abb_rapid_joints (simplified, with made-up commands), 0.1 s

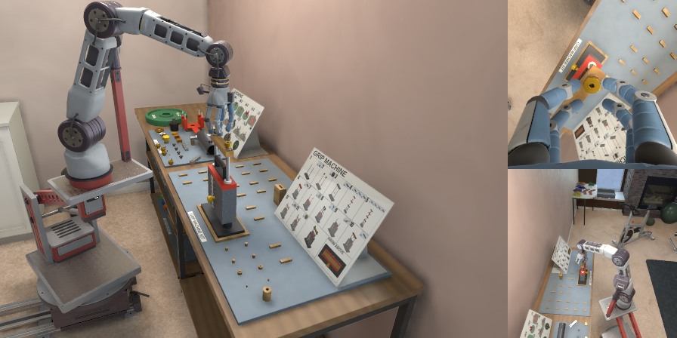R joints -35 16 93 0 71 -71, 708 301 359, 0 0 -100, -28 96 0, 32, tips 18 -24 146, 18 24 147, -18 23 147, -18 -23 146. Torso joints 418. Base. Camera 1613 -484 798, -61 65 -44, 72 70 4
MoveAbsJ [-35.0,16.3,92.5,0.1,71.4,-71.3], v10, fine, tool0;
g_MoveTo 31.6;
Set_thumb [18.0,-24.1,146.4];
Set_index [18.4,23.6,146.7];
Set_middle [-18.4,23.4,146.7];
Set_ring [-18.4,-23.2,146.4];
Set_torso [418.4];
Set_base [0.0,0.0,0.0];

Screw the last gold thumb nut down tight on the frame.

MoveAbsJ [-36.0,16.3,92.6,-0.1,71.4,-100.7], v50, fine, tool0;
g_MoveTo 31.5;
Set_thumb [18.0,-24.6,146.9];
Set_index [18.4,23.4,146.7];
Set_middle [-18.4,22.7,146.0];
Set_ring [-18.4,-23.1,146.0];
